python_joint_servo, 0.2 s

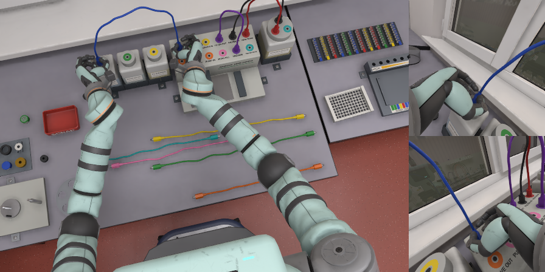R joints 51 6 -25 58 -17 -50 148, 726 -59 844, 72 53 -44, 57 -82 -4, 5, tips 15 26 91, 15 52 91, 6 37 62. L joints 41 13 -16 81 -6 -62 138, 701 163 890, 78 -44 -44, -47 -88 3, 5, tips 15 -27 91, 15 -52 92, 5 -36 62. Torso joints 225. Base. Camera 188 -15 1801, 25 -6 -97, -22 -98 0
right.servo_j([0.887, 0.097, -0.430, 1.012, -0.298, -0.869, 2.587])
right.gripper.move(0.005)
right.move_thumb(0.015, 0.026, 0.091)
right.move_index(0.015, 0.052, 0.091)
right.move_middle(0.006, 0.037, 0.062)
left.servo_j([0.713, 0.222, -0.272, 1.417, -0.104, -1.086, 2.412])
left.gripper.move(0.005)
left.move_thumb(0.015, -0.027, 0.091)
left.move_index(0.015, -0.052, 0.092)
left.move_middle(0.005, -0.036, 0.062)
torso.move(0.225)
base.move(0.000, 0.000, 0.000)

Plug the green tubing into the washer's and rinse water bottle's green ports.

right.servo_j([0.803, 0.135, -0.424, 1.193, -0.215, -0.956, 2.514])
right.gripper.move(0.006)
right.move_index(0.015, 0.053, 0.091)
left.servo_j([0.654, 0.236, -0.256, 1.539, -0.053, -1.152, 2.367])
left.gripper.move(0.004)
left.move_index(0.015, -0.052, 0.091)
